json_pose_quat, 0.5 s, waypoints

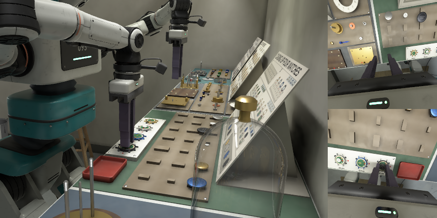R 359 -134 30, 0 0 -100, 8 -100 0, 21. L 370 291 143, 0 0 -100, 9 -100 0, 40. Base. Camera 675 -837 332, -29 92 -27, 95 31 4
{"right": {"position": [0.359, -0.134, 0.030], "rotation": [0.001, 0.999, 0.041, 0.001], "gripper": 0.021}, "left": {"position": [0.370, 0.291, 0.143], "rotation": [0.001, -0.999, -0.043, 0.001], "gripper": 0.040}, "base": [0.000, 0.000, 0.000]}

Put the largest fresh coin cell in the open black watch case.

{"right": {"position": [0.359, -0.134, 0.025], "gripper": 0.036}, "left": {"rotation": [0.001, -0.999, -0.043, 0.002]}}
